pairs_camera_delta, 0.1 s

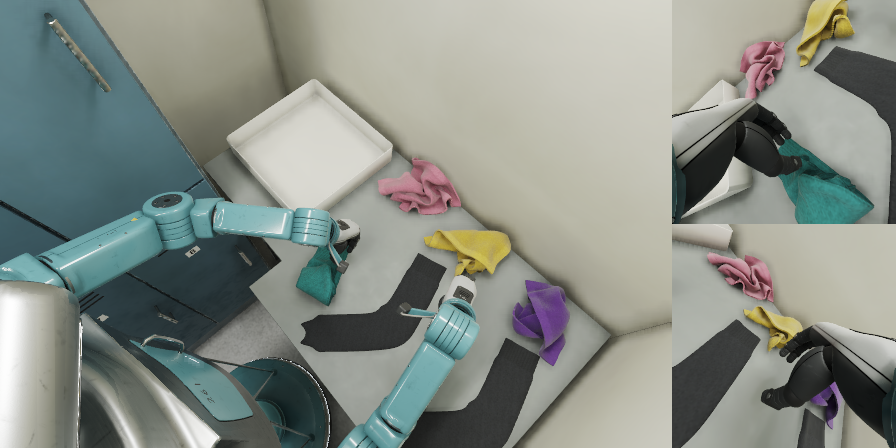R 249 172 832, 7 43 90, 57 -76 31, 60, tips 15 9 124, 21 84 125, 4 84 125. L 15 71 920, -7 61 79, -63 59 -51, 31, tips 15 -24 125, 21 -69 125, 4 -69 125. Base. Camera 1744, -7 -43 -90

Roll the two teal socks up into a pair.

R: position x=+0 y=+0 z=+0 grip=-1 thumb thumb_x=+0 thumb_y=+0 thumb_z=+0 index index_x=+0 index_y=+0 index_z=+0 middle middle_x=+0 middle_y=+1 middle_z=+0 | L: position x=-3 y=-17 z=+20 rotation rx=+3.9 ry=-0.6 rz=-7.2 grip=+1 thumb thumb_x=+0 thumb_y=+0 thumb_z=+0 index index_x=+0 index_y=+0 index_z=+0 middle middle_x=+0 middle_y=+0 middle_z=+0 | base forward=+0 left=+0 turn_left=+0.0
